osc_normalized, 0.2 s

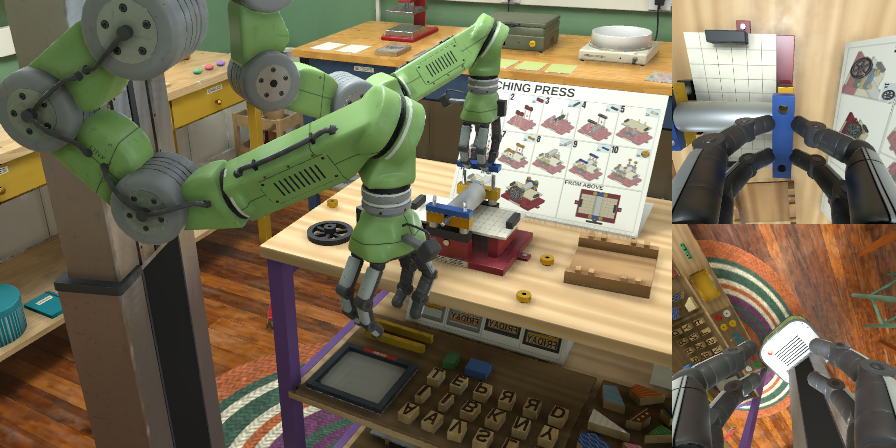R 342 -192 196, 0 0 -100, -65 -76 0, 48, tips 18 -32 146, 18 32 147, -18 32 146, -18 -32 147. L 426 464 158, 0 -1 -100, 32 95 -1, 13, tips 18 13 145, 18 -16 146, -18 -16 146, -18 13 145. Base. Camera 479 -991 715, -22 87 -43, 97 22 -4

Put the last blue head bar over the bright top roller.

[0.000, 0.000, 0.000, 0.000, 0.000, 0.000, 0.24, 0.000, 0.000, 0.000, 0.000, 0.000, 0.000, 0.000, 0.000, 0.000, 0.000, 0.000, 0.000, 0.005, 0.006, -0.023, -0.001, 0.006, -0.007, 1.00, 0.000, 0.000, 0.000, 0.000, 0.000, 0.000, 0.000, 0.000, 0.000, 0.000, 0.000, 0.000, 0.000, 0.000, 0.000]
